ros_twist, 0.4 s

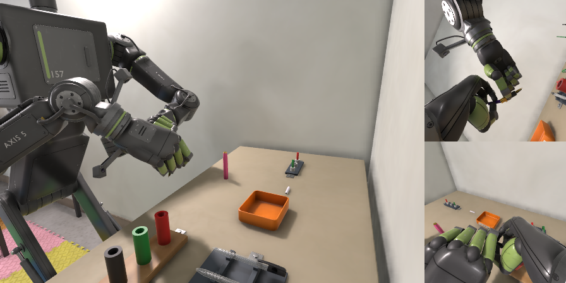R 479 -56 903, -9 55 -83, 99 14 -1, 0, tips 14 37 106, 19 56 108, 6 45 63, -10 43 56, -22 41 51. L 480 -32 932, 91 24 -34, -41 43 -81, 0, tips 11 -39 106, 19 -53 109, 7 -45 62, -10 -43 56, -22 -42 51. Base. Camera 786 -435 1087, -47 84 -27, 88 48 -4

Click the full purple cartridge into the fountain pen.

right_twist: {linear: {x: 0.000, y: 0.000, z: 0.000}, angular: {x: 0.00, y: 0.00, z: 0.00}}
right_gripper: {position: 0.000}
right_thumb: {thumb_x: -0.002, thumb_y: -0.001, thumb_z: -0.001}
right_index: {index_x: 0.000, index_y: 0.000, index_z: 0.000}
right_middle: {middle_x: 0.000, middle_y: 0.000, middle_z: 0.000}
right_ring: {ring_x: 0.000, ring_y: 0.000, ring_z: 0.000}
right_little: {little_x: 0.000, little_y: 0.000, little_z: 0.000}
left_twist: {linear: {x: 0.005, y: 0.008, z: 0.004}, angular: {x: -0.01, y: -0.01, z: 0.01}}
left_gripper: {position: 0.000}
left_thumb: {thumb_x: -0.025, thumb_y: 0.067, thumb_z: 0.045}
left_index: {index_x: -0.016, index_y: -0.066, index_z: 0.055}
left_middle: {middle_x: 0.000, middle_y: 0.000, middle_z: 0.000}
left_ring: {ring_x: 0.000, ring_y: 0.000, ring_z: 0.000}
left_little: {little_x: 0.000, little_y: 0.000, little_z: 0.000}
cmd_vel: {linear: {x: 0.000, y: 0.000}, angular: {z: 0.000}}
